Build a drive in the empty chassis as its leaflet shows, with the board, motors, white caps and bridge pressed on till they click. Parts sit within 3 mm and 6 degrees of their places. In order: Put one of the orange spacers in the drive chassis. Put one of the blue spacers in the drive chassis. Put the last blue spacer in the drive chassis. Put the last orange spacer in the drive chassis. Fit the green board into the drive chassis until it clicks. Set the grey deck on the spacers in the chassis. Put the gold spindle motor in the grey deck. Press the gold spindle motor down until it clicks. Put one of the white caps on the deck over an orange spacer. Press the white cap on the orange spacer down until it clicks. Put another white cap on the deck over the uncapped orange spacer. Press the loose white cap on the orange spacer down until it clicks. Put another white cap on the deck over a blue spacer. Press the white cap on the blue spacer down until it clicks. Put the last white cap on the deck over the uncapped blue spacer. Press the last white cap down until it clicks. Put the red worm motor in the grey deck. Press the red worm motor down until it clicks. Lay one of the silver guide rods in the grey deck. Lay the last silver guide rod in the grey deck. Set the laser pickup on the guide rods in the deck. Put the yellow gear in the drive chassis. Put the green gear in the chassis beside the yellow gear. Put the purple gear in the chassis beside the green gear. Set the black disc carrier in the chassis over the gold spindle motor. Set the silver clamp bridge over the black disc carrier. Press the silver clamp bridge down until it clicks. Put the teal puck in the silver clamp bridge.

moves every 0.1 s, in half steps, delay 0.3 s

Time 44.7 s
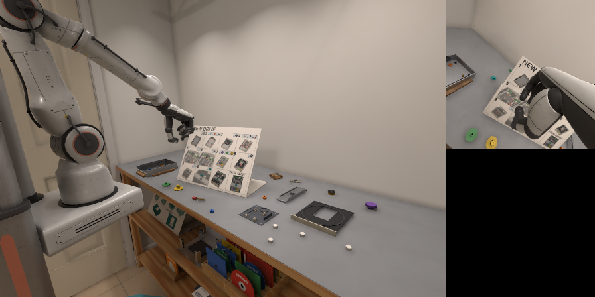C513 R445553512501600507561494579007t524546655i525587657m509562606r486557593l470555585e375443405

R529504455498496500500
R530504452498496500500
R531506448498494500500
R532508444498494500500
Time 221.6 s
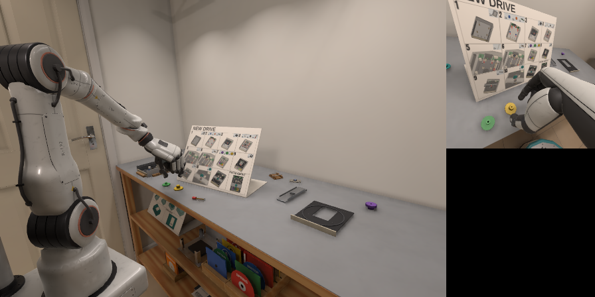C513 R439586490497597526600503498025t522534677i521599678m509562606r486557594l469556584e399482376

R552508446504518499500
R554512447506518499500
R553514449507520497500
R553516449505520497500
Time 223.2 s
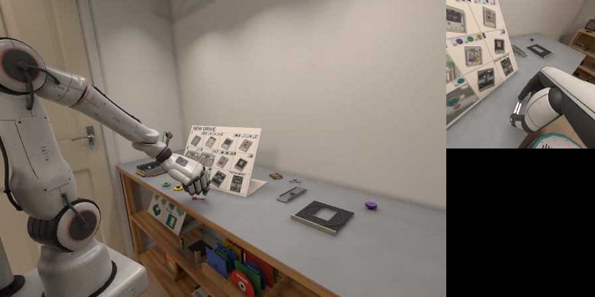C513 R467595463509593536593505464025t522534677i521599678m509562606r486557594l469556584e396482365

hold
hold
hold
R503506497
R505512495
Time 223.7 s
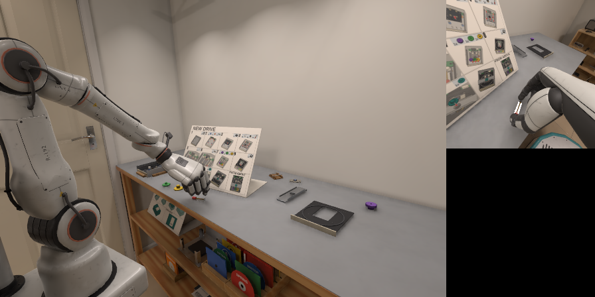C513 R467595463509593536593505464025t522534677i521599678m509562606r486557594l469556584e396482366

R503514497
R500512500
R500508500
R500506500500502500500
hold
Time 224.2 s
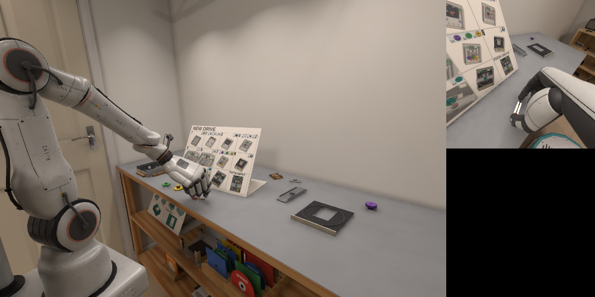C513 R468597463509593536593505464025t522534677i521599678m509562606r486557594l469556584e396482367

hold
hold
Rt500505500i500494500
hold
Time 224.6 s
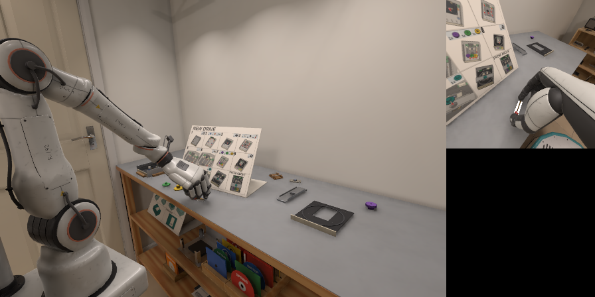C513 R468599463509593536593505464025t522534677i521599678m509562606r486557594l469556584e397482368

Rt500504500i500494500
R500502498t499504500i500493499
Rt499499500i500494500
Ri500494500
Rt500503499i500497499
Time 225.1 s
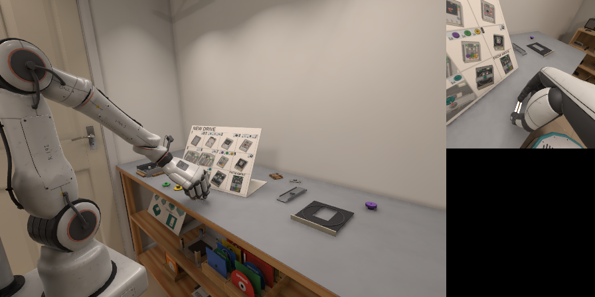C513 R468599463509593536593505464019t522538677i522594678m509562605r486557594l469556584e397482368

Rt500509498i500494497m500500497r500500498l501500498
Rt501513497i501489496m500499495r500500496l501501496
R500502500t501515497i502487497m500500495r500500496
Rm500500495r500500496l501501496
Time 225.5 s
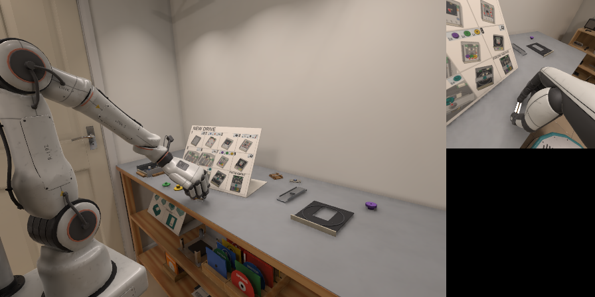C513 R468598463510593536593505464018t521537677i522591678m509562605r486557594l469556584e397482368

Rm500500495r500500496l501501497
Rm500500496r500501496l501501497
Ri501487496m500500496r500501496l500501497
Rm500500496r500501496l500500497
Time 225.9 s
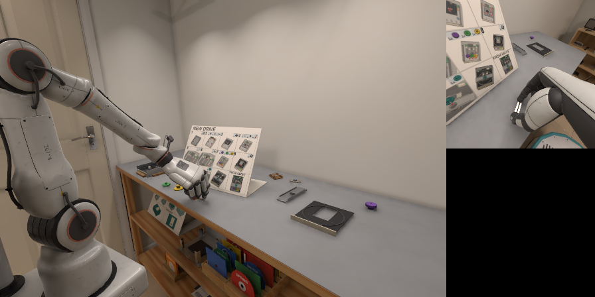C513 R468599463509593536593505464018t522538677i522592678m509562599r486557588l470557579e397482368

R500494500m500500496r500501496l500501497
R500480500m500501496r499501496l500501497
R496460507500496500500t501512497i502489497r499501497
R487446520500492500500t500508498i501493498m500502498r499502498
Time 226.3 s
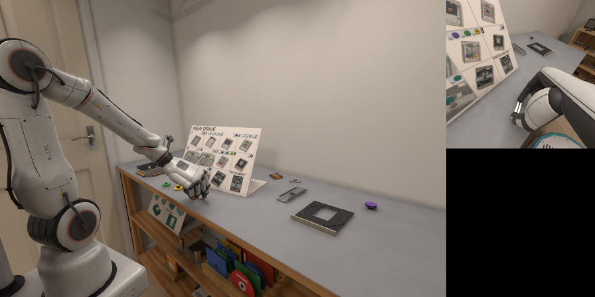C513 R468598463509593536593505464018t521538677i522592678m509562593r486558583l470558575e397482368

R474442541500488500500t500507499i500494499m500501500r500502500
R461442569500480500500t500508498i500493498
R451452587500474500500t501509498i501491498r500501500
R445464594500472502500t501510497i502490497
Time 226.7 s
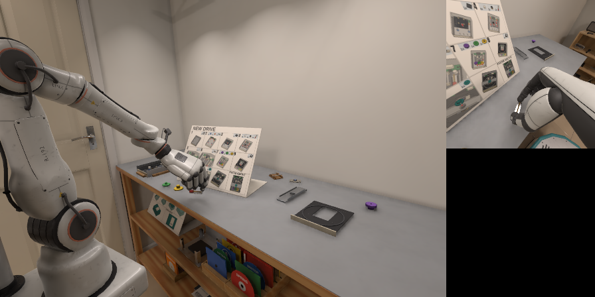C513 R466590466508593537594505467019t521538677i522592678m509564590r486560580l469559573e395482364

R443472595501470502500t501512497i502488497m500500499r500501499
R442478597502470500500t501513497i502487496
R442484597502470500500t501514497
R441488601501468502500
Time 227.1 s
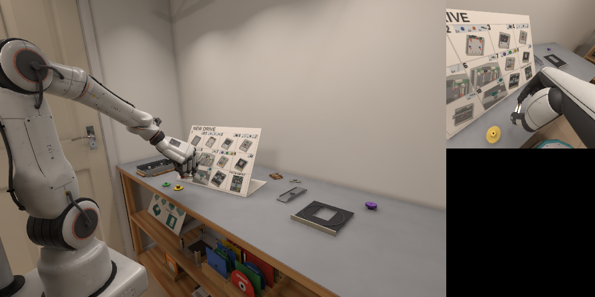C513 R454580484501593537599505485019t521538677i522592678m509564590r486561580l469559573e397482367

R442490599501468502500
R442494599504470501500
R442498599504470501500
R441500601504470501500
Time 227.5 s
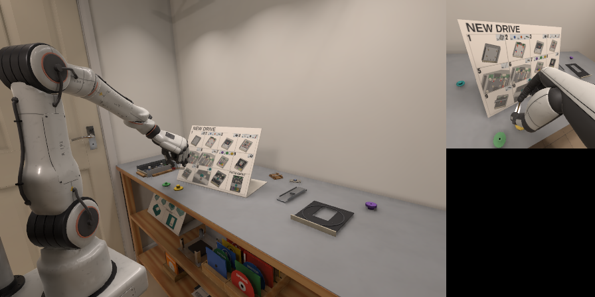C513 R441577506493593535600505507019t521538677i522592678m509564589r486561580l469559573e400482378

R441502601504470501500
R442508599502470500500
R442512599502468500500
R442516599503468503500
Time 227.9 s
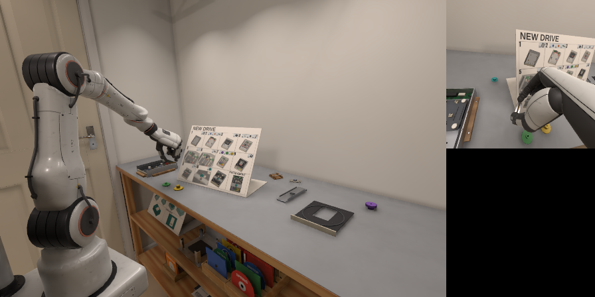C513 R427576527486593533596505529019t521538677i522592678m509564589r486561580l469559573e400484392

R444522596503470503500
R445532594504472501500
R452540581504476501500
R466546558504484501500
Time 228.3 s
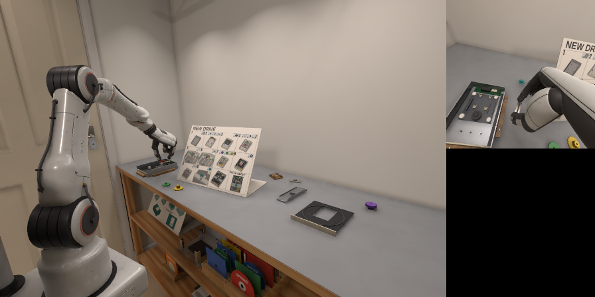C513 R414579548478593528587505550019t521538677i522592678m509564589r486561580l469559573e400489409

R484542533504490501500
R495530513
R502514500
R503504497
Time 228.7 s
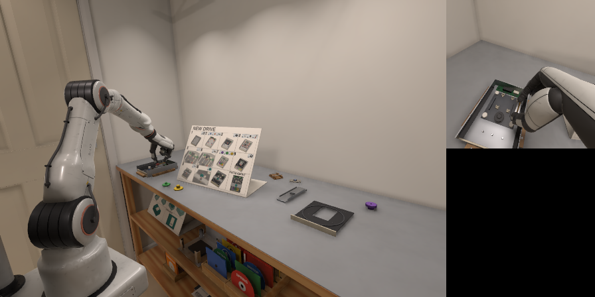C513 R405587563474593525578505562019t521538677i522592678m509564589r486561580l469559573e399497424

Rt501510498i501491498r499500499l500500499
R500500498502500500500t500507499i500494499
Rm500500502r500499501l501500501
Rl501499502
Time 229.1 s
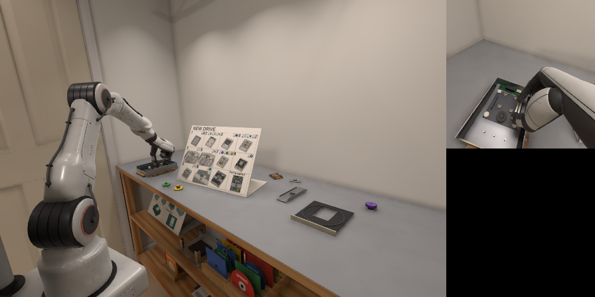C513 R404591565473593526577505564019t521538677i522592678m509564589r486561580l469559573e399498426

R503498497501500502500m500500503r500499502
R505502497503498507500
R505506497502496509500
R502508499
